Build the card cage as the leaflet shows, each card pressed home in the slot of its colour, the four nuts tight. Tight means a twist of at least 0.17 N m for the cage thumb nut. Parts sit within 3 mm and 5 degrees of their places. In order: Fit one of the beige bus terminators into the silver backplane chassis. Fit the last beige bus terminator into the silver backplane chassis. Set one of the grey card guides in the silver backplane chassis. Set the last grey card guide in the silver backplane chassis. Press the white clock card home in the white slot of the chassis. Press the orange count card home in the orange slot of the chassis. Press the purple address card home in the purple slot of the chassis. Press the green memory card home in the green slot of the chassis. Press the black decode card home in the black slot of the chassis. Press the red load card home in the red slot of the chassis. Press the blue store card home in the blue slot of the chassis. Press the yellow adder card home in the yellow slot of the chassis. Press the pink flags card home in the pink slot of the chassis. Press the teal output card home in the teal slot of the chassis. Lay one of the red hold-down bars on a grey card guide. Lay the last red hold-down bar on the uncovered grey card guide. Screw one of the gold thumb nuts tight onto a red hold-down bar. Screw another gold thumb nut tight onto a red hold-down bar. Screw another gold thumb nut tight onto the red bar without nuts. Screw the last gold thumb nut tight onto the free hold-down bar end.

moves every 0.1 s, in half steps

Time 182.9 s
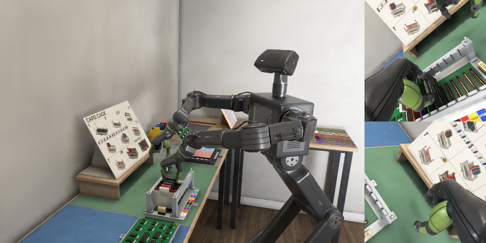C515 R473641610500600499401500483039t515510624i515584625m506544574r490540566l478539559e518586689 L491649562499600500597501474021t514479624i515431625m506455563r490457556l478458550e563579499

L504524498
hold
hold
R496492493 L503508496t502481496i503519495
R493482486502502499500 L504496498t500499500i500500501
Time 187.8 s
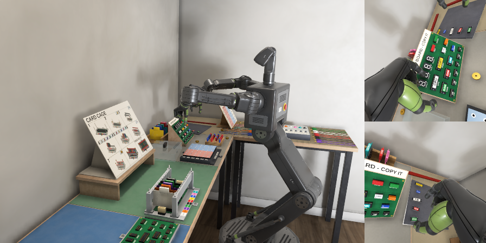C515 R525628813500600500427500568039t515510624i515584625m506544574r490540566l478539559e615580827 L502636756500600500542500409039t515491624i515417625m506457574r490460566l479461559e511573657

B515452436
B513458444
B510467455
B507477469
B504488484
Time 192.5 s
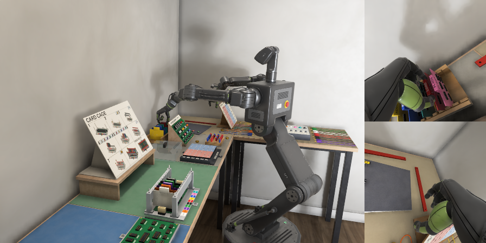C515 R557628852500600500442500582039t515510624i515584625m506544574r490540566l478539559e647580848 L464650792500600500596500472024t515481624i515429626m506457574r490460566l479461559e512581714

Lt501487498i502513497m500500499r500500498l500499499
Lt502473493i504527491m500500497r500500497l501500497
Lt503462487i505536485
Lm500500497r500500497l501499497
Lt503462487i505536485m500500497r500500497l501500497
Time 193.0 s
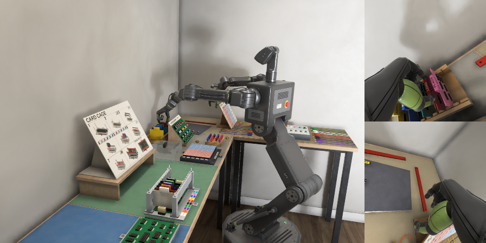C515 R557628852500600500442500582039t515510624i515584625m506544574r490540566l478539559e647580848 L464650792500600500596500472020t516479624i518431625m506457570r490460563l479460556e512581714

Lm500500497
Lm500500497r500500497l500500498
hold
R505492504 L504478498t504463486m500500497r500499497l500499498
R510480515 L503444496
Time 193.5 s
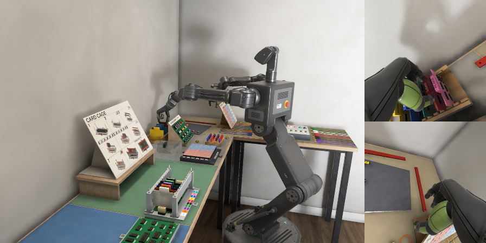C515 R557627853500600500442500582039t515510624i515584625m506544574r490540566l478539559e647580848 L464647792500600500596500472020t515479624i514431625m507457566r490459559l479460553e512580714

R517470529 L503410494e502456490
R525468544500498500500 L505388488500504500500m500499498r499499498l500499499
R529472552 L507378474498508501500
R533480559500498500500 L509380457498514501500
R533488564500496500500 L511396438500522500500
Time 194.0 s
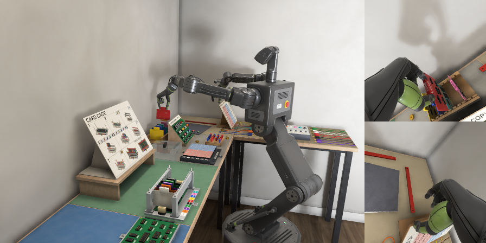C515 R563621865500600499441501581039t515510624i515584625m506544574r490540566l478539559e655577850 L465620787499600500594501466021t515479624i514430625m507456564r490458557l479459552e512568704

R533490564 L512412419499528498500i507536484m500499499r500499499l500499499e502474409
R533490564 L515436402499532498500e508488393
R533490564501498502500 L516462388500538500500e512512379
R533492564 L516488379500542500500e519532375
R533492564500498500500 L517506376499542498500e528542380
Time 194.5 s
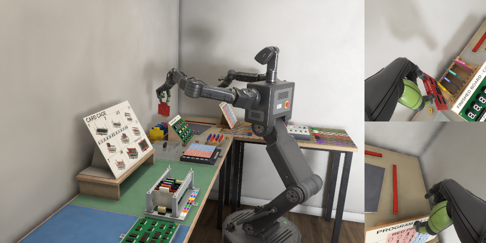C515 R572619885500600499439500579039t515510624i515584625m506544574r490540566l478539559e663578851 L469606756499600500576501435021t515479624i514430625m507455563r490458556l478458551e515568673

R532492562500498500500 L517522381499542498500
R529492557502498499500 L517536385499542498500
R527496547502498499500 L515542398497536499500
R521494536 L512534419500528500500
R515496524 L509522448500518500500
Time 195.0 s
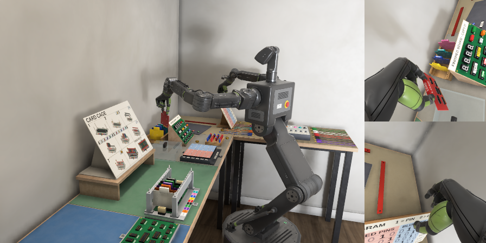C515 R579617898500600500438500578039t515510624i515584625m506544574r490540566l478539559e665578851 L473615730500600501551501414021t515479624i514430625m507455563r490458556l478458551e526580648

L507508478
R504498503
L503496501
hold
L502496499500502500500
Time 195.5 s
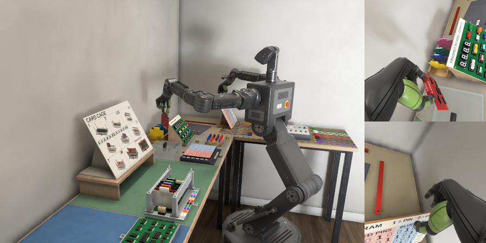C515 R579617898500600500438500578039t515510624i515584625m506544574r490540566l478539559e665578851 L473616728500600500550500413021t515479624i514430625m507455563r490457556l478458551e527581646

hold
R504498500
hold
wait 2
B500501502
B499504510
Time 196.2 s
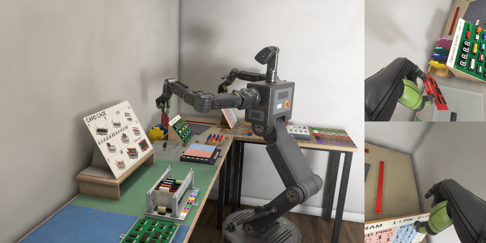C515 R579617898500600500437500578039t515510624i515584625m506544574r490540566l478539559e665578851 L473616728500600500549500413021t515479624i514430625m507455563r490457556l478458551e527581646

B499509522
B498513533
B497517543
B496521552
B496524561
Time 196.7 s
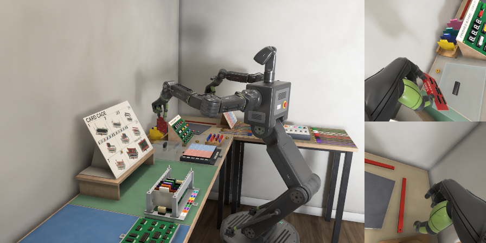C515 R548617880500600500426500567039t515510624i515584625m506544574r490540566l478539559e644578847 L470616695500600500562500422021t515479624i514430625m507455563r490457556l478458551e535581626

B495527567
B495529572
B494530575
B494530578
B494530578
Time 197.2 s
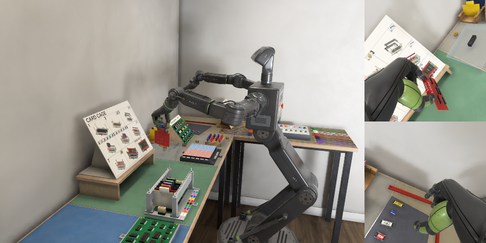C515 R500617835501600500410500544039t515510624i515584625m506544574r490540566l478539559e602578831 L477616635500600500582500442021t515479624i514430625m507455563r490457556l478458551e558581588

B494530576
B494529573
B495527568
B496525562
B496522554
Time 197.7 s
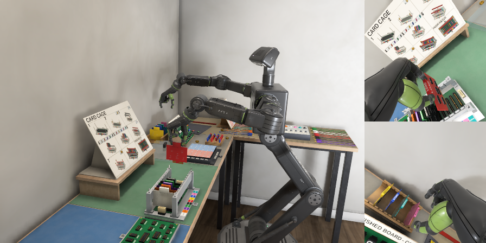C515 R468617783500600500402500519039t515510624i515584625m506544574r490540566l478539559e567578805 L498616584500600500594500465021t515479624i514430625m507455563r490458556l478458551e590581559

B497517544
Lt503463486r500499500 B498513534
B499509524
B499505513
hold
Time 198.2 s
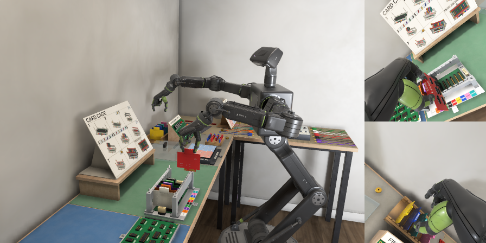C515 R461617762500600500400500510039t515510624i515584625m506544574r490540566l478539559e555578791 L509616567500600500597500475021t515479624i514430625m507455563r490457556l478458551e606581549

hold
hold
hold
hold
R503498501 L483512502
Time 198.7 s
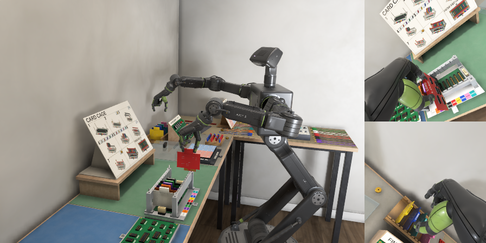C515 R461617762500600500400500510039t515510624i515584625m506544574r490540566l478539559e555578791 L509616567500600500597500475021t515479624i514430625m507455563r490457556l478458551e606581549

L463528503
L445542503
L441546503500502500500
L450540503
L465528502
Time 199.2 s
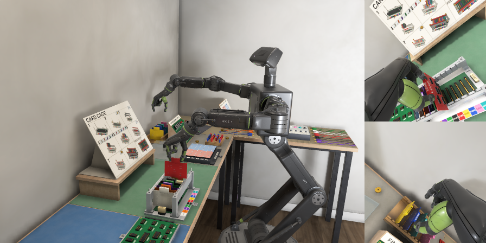C515 R460617762500600500400500510039t515510624i515584625m506544574r490540566l478539559e555578791 L494628568501600501596499474021t515478624i514430625m507455563r490457556l478458551e593579551

L483512502
L496500502
hold
L503498501498500501500
hold
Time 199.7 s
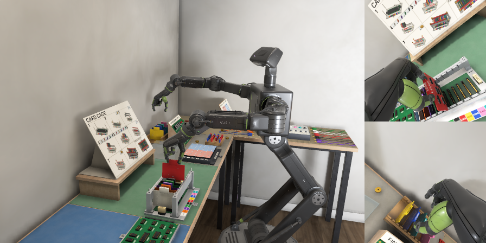C515 R461617762500600500400500510039t515510624i515584625m506544574r490540566l478539559e555578791 L493629568500600500596500474021t515479624i514430625m507455563r490457556l478458551e591579552

hold
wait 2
L504494503
hold
Lt502463486
hold
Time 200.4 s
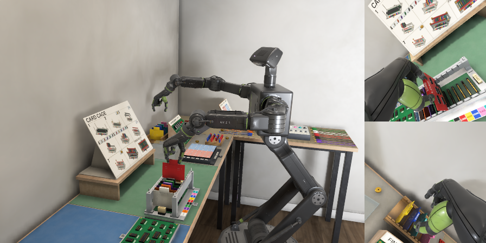C515 R461617762500600500400500510039t515510624i515584625m506544574r490540566l478539559e555578791 L493629568500600500596500474021t514478624i514430625m507455563r490457556l478458551e591579552

hold
L498498505500502500500
L497502511500504500500
L497508508
L502514504
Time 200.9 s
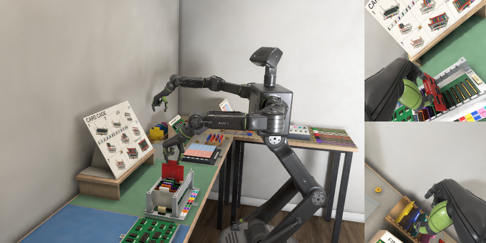C515 R461617762500600500400500510039t515510624i515584625m506544574r490540566l478539559e555578791 L492630569500600500596500472021t513478624i514430625m507455563r490457556l478458551e590579552

L503518501
L503520501
L504518500
Lt505465487
hold
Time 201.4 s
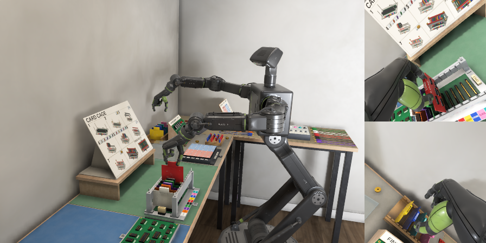C515 R461617763500600500400500510039t515510624i515584625m506544574r490540566l478539559e555578791 L492632570500600500596500472020t513477623i514429625m507455563r490457556l478458551e590580553

hold
L506500495
L506488495
L505482497
L503478501
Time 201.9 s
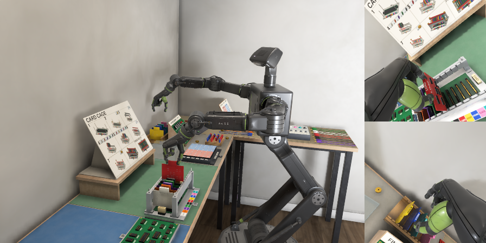C515 R461617762500600500400500509039t515510624i515584625m506544574r490540566l478539559e555578791 L492630569500600500596500472020t514477624i514429625m507455563r490457556l478458551e590580552

L504482503
hold
hold
hold
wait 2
L502500504501496502500
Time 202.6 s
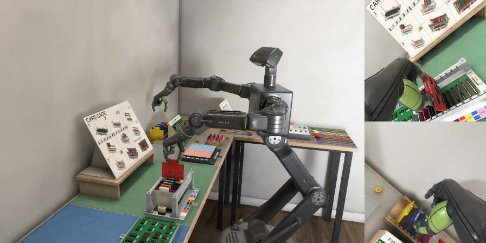C515 R461617762500600500400500510039t515510624i515584625m506544574r490540566l478539559e555578791 L492629569500600500596500472020t514477624i514429625m507455563r490457556l478458551e590579552

L502502504502494504500
L504510503
L503516501
L503522501
L503522501t506465487
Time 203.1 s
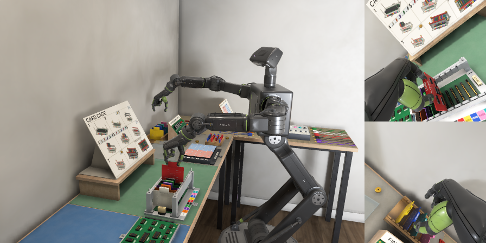C515 R461617762500600500400500510039t515510624i515584625m506544574r490540566l478539559e555578791 L492633569499600501597502475020t514477624i514429625m507455563r490457556l478458551e591580552

L503512501
hold
hold
L501520497e496500502
L500546496e495502503
